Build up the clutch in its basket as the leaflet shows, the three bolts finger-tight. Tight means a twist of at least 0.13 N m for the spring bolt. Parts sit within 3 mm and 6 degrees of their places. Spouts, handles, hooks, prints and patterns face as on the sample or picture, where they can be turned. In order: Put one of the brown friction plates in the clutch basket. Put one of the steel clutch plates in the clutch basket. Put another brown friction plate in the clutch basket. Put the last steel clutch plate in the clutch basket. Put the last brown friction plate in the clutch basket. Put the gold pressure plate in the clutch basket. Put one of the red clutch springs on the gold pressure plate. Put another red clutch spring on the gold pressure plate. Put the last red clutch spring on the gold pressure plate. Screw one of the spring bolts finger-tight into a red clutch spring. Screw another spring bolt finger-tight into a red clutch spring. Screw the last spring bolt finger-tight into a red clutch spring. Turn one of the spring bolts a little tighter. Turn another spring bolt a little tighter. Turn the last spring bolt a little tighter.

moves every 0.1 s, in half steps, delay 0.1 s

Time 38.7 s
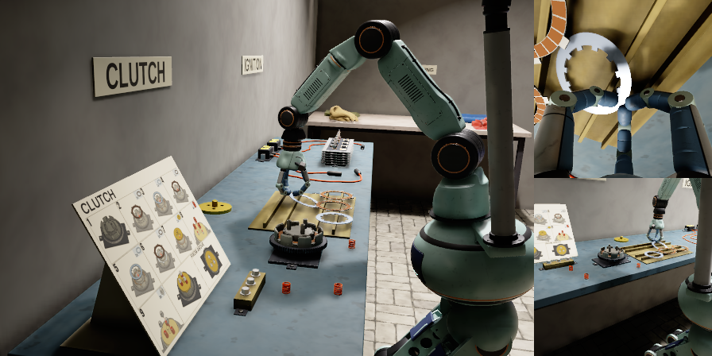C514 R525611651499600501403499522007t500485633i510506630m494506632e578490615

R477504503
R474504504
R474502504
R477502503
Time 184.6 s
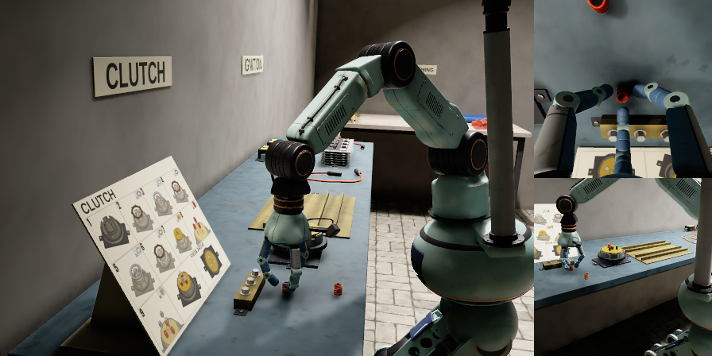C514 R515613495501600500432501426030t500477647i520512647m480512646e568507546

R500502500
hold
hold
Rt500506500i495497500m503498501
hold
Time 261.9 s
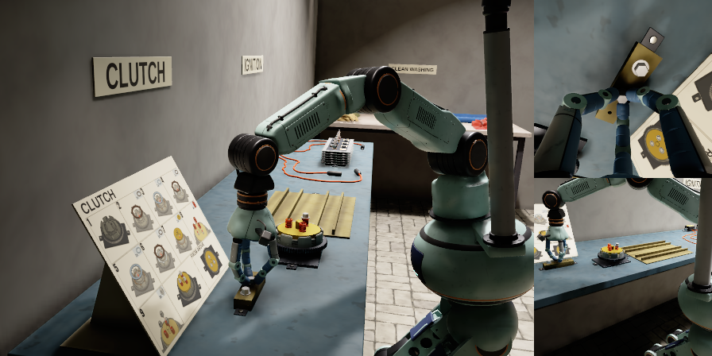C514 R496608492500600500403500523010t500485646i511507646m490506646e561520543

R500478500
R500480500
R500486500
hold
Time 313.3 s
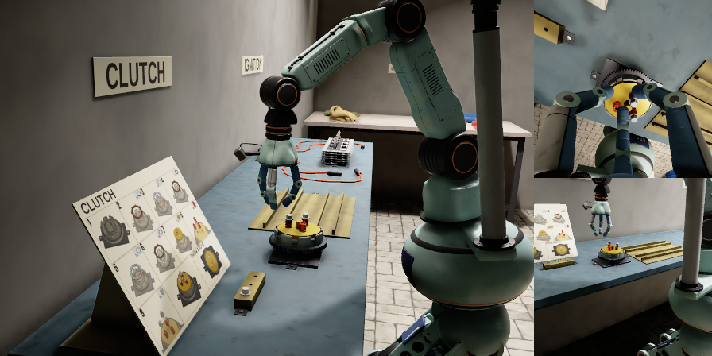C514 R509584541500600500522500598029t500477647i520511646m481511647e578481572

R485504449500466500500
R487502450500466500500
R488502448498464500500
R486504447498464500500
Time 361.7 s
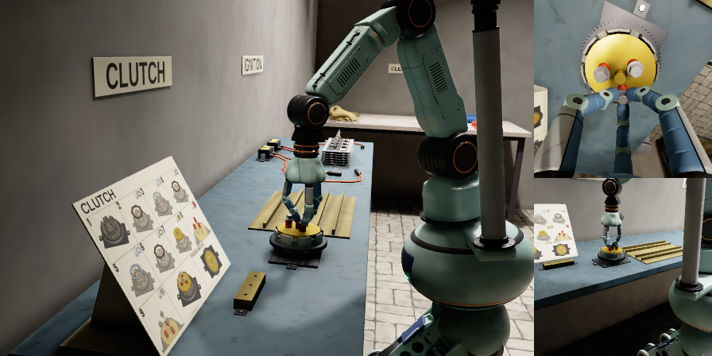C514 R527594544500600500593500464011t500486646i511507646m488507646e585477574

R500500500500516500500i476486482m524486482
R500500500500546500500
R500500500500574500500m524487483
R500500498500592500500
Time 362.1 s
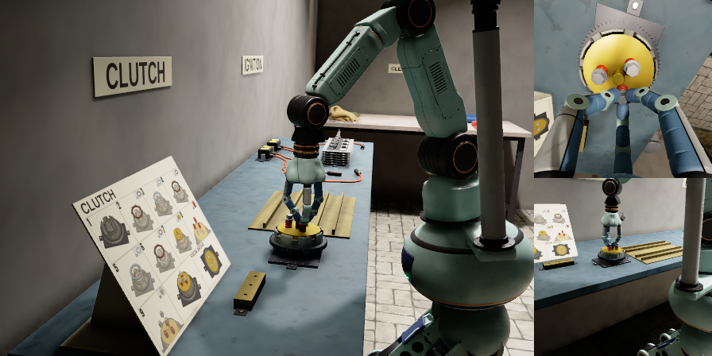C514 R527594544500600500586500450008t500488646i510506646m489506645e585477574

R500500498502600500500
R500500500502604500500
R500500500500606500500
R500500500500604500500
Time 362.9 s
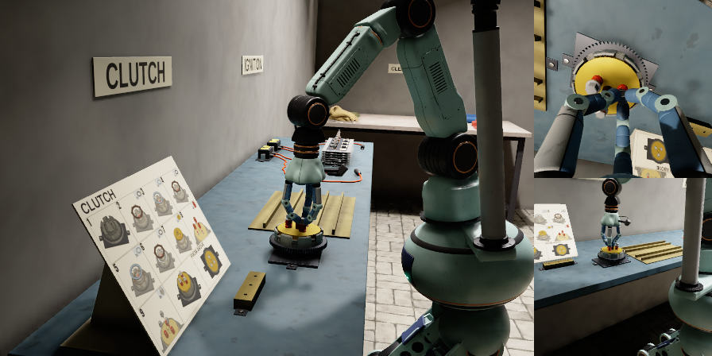C514 R527594544500600500445500416008t500488646i510506646m489506645e585477574

R500500500500604500500
R500500500500604500500
R500500500500600500500
R500500498502592500500
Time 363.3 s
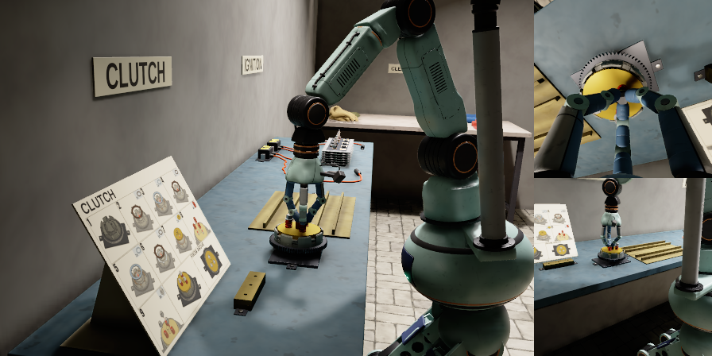C514 R527595544500600500404500470008t500488646i510506646m489506646e585477574

R500500498500566498500
R500500500500532498500
R500500500500508500500
hold
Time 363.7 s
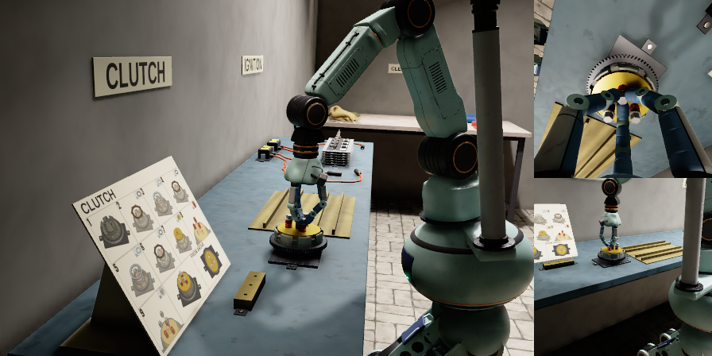C514 R526595544500600500402500519008t500488646i510506646m489506646e585477574

hold
R500500500500532500500
R500500500500564500500
R500500500500574500500
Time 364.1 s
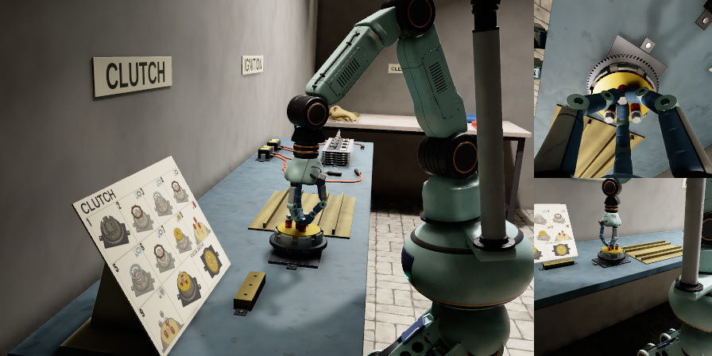C514 R526595544500600500406500535008t500488646i510506646m489506646e585477574

R500500500500576500500
R500500500500578500500
R500500500500572500500
R500500500500544500500
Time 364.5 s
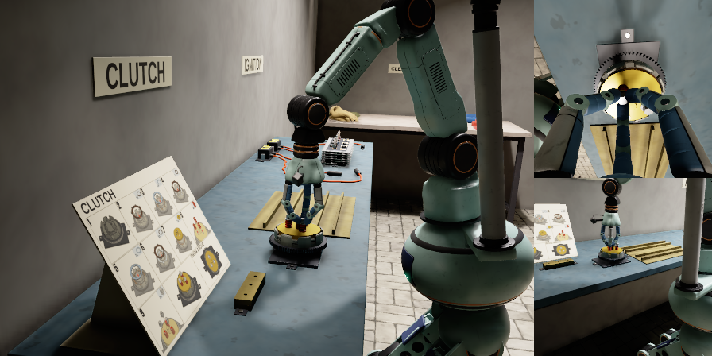C514 R526595544500600500435500576008t500488646i510506646m489506646e585477574

Rt500514492i483490489m517490489
Rm518490489
Rt500516490i480488486m520488486
R500500500500506498500t500519488i477486483m523486483
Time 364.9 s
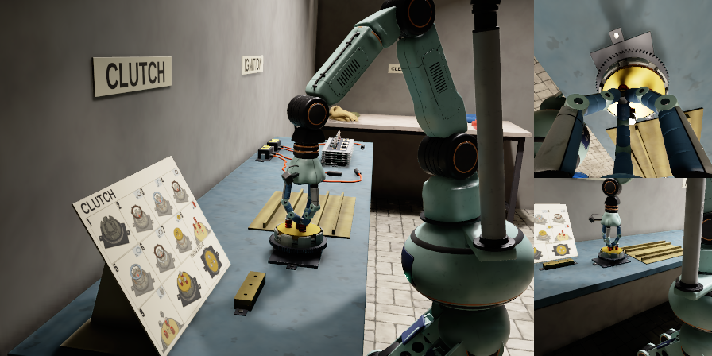C514 R526595544500600500451500587008t500488646i510506646m489507646e585477574

R500500500500534498500
R500500500500562500500
R500500500500574500500t500517490i479488486m520488486
R500500500500576500500t500513493i483491490m516490490
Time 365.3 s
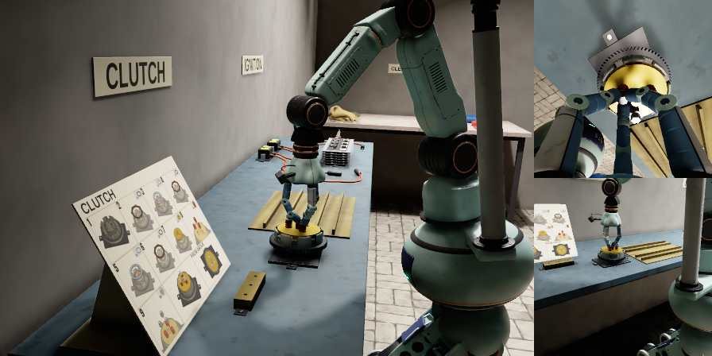C514 R526595544500600500474500596008t500488646i510505646m490507646e585477574

R500500500500576500500m515489490
R500500500500572500500t500516491i480491487m517487488
R500500500500544500500t500518489i477491484m519484485
R500500500500516500500t500514492i481495489m513485489
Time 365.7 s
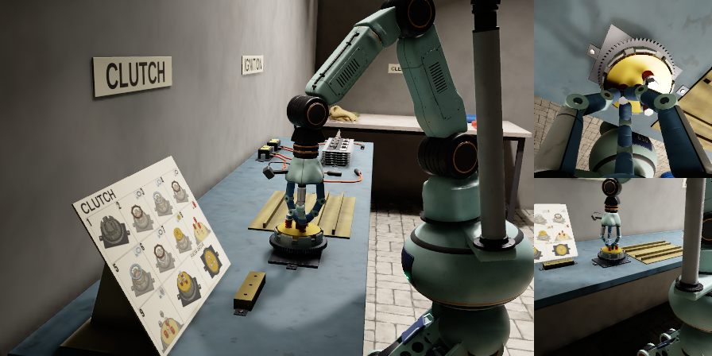C514 R526595544500600500529500596009t500487646i512503646m491510646e585477574

Ri481497490m513484490
Rt500514492i479497489m514482488
R502500499500504500500t500517490i476495485m518480484
R502500499500530500500t500519489i474493483m520478482
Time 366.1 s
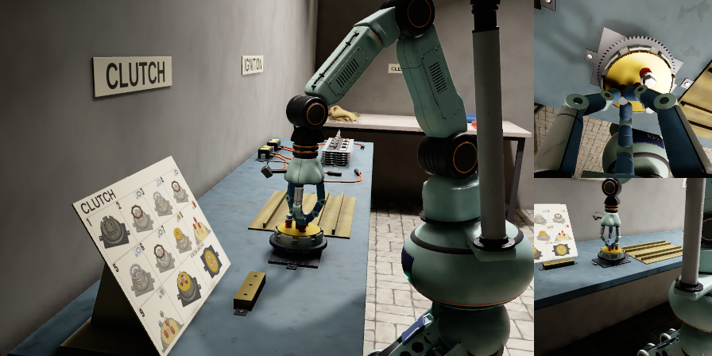C514 R526595544500600500536500593009t500488645i511503645m491510646e585477574

R502500499500556500500i473494483
R502500499500568500500i473495483m518477482
R502500499500568500500i472496483m518475482
R502500499500542500500
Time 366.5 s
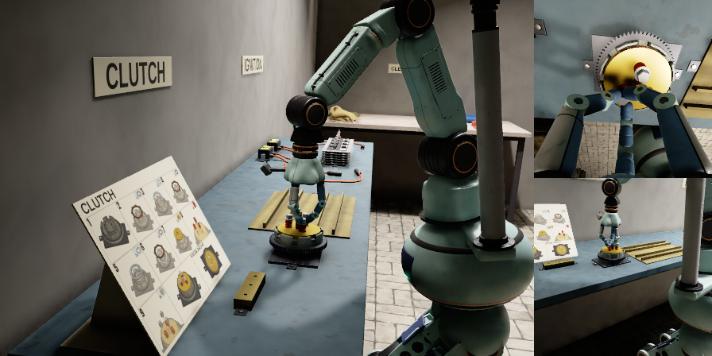C514 R526595544500600500565500576008t500489645i512502645m492511646e585477574

R502498499500516500500i472498483m517474482
hold
Rm516472482
Rt500514492i479496488m516480486
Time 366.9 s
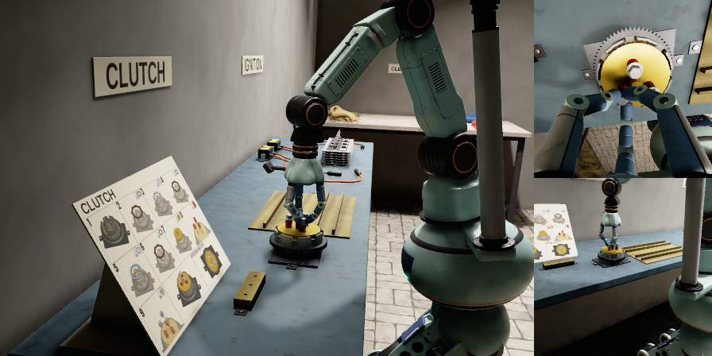C514 R526595544500600500578500562008t500489645i511502645m492511646e585477574

Rt500505498i492499497m505493497
Rt500499500i501501500m499501500
Rt500497500i503502500m497502500
Rt500495500i504503500m495502500
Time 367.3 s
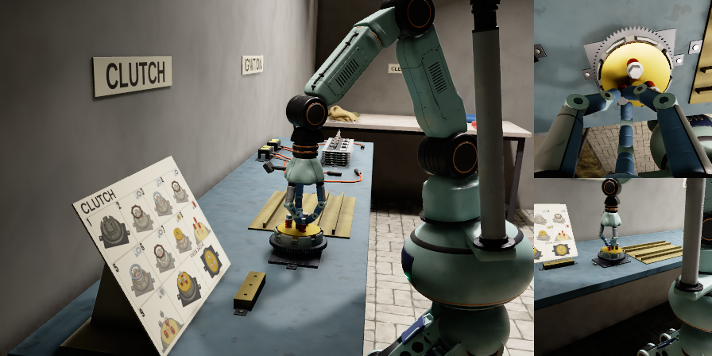C514 R526594544500600500578500562012t500487646i513502646m491512646e585477574

Rt500493500i505507500m492500500
Ri505508501m493499501
Rt500496501i503506501m495498501
R500500500500498500500i501503501
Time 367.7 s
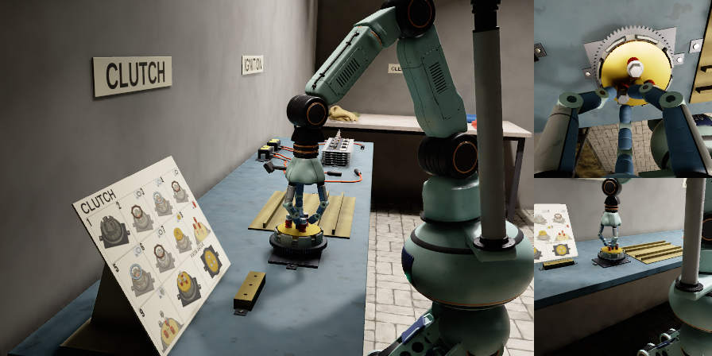C514 R527594544500600500578500562023t500481646i517508646m485512646e585477574

R500492500500494500500
R500482500500486500500
R500484500500476500500
R500492500500466500500
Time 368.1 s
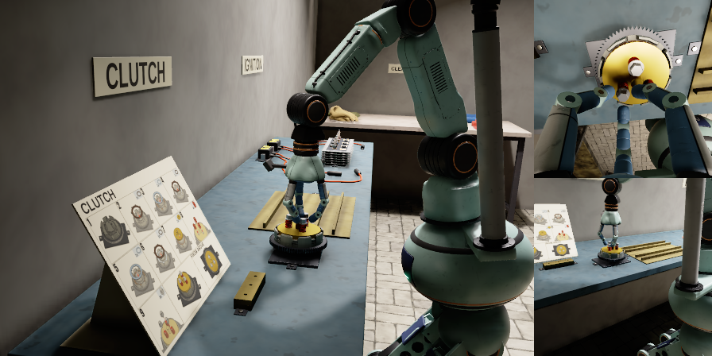C514 R527593544500600500575500566026t500479647i519511647m482511647e586476574

R498496500500462500500
R500496500500462500500
R500494502500462500500
R501494502500462500500
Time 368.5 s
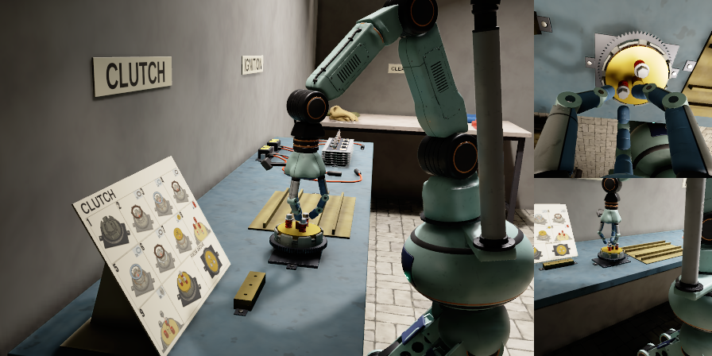C514 R526591544500600500555500584026t500479647i519511647m482511647e587476575

R501496502500462500500
R501496502500462500500
R500496502498462500500
R501496504498464500500
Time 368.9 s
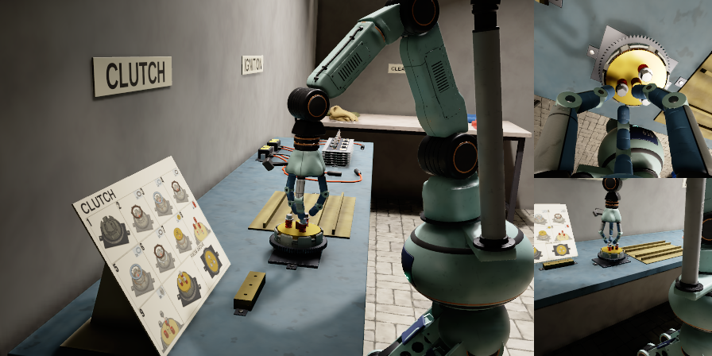C514 R527590545500600500525500597026t500479647i519511647m482511647e588476575

R501498504500462500500
R501498504500462500500
R501498504500462500500
R501498506500462500500
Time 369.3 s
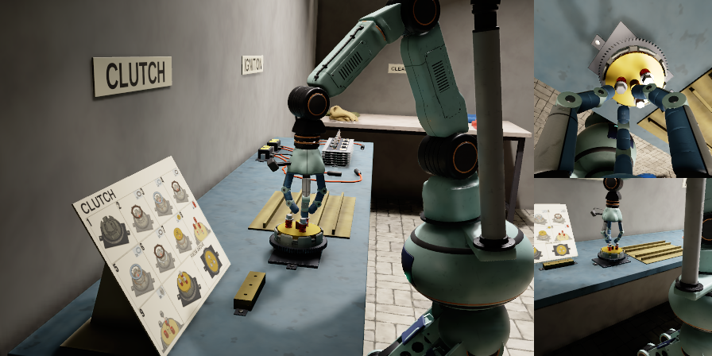C514 R527589545500600500500500600026t500479647i519511647m482511647e588475576

R501498504500464500500
R501498504500462500500
R501500504500462500500
R501500506500462500500
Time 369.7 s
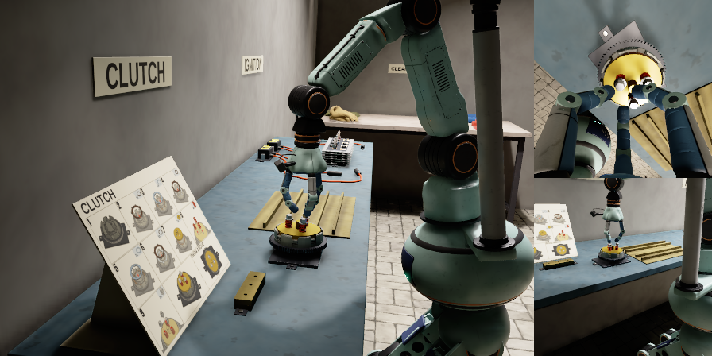C514 R527589546500600500471500596026t500479647i519511647m482511647e589475576

R501500506500462500500
R501500504500462500500
R501500504500462500500
R501500504500464500500
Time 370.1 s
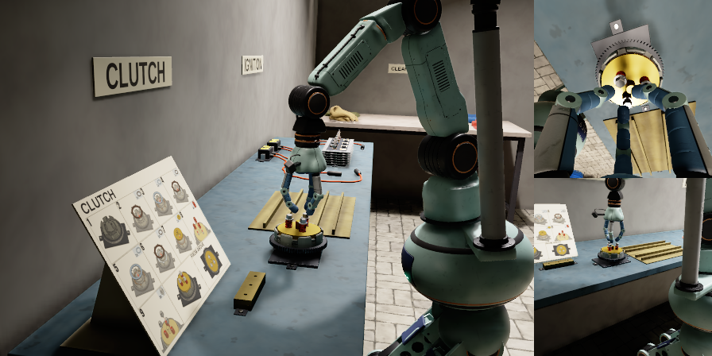C514 R527589548500600500445500583026t500479647i519511647m482511647e589475577

R501500504500464500500
R503500505500462498500
R503500505500462498500
R501500504500464500500
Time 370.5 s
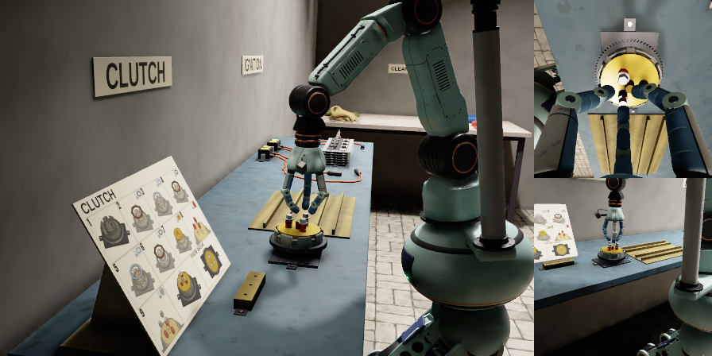C514 R528589549500600500423500564026t500479647i519511647m482511647e590475577

R501500506500462500500
R501500506500462500500
R501500504500462500500
R501500504500462500500
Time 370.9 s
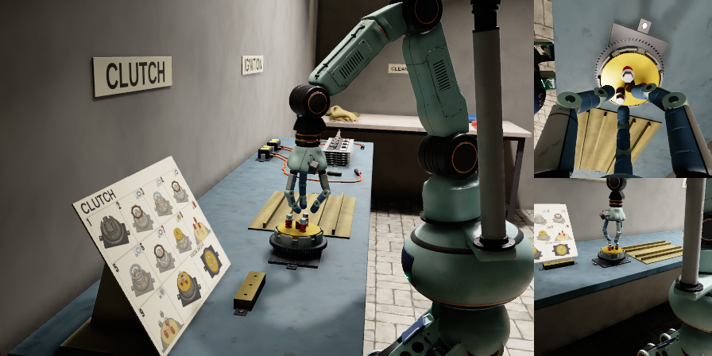C514 R528589550500600500407500536026t500479647i519511647m482511647e590474577

R501500506498462500500
R501500506498464500500
R501500504500464500500
R501500502500462500500
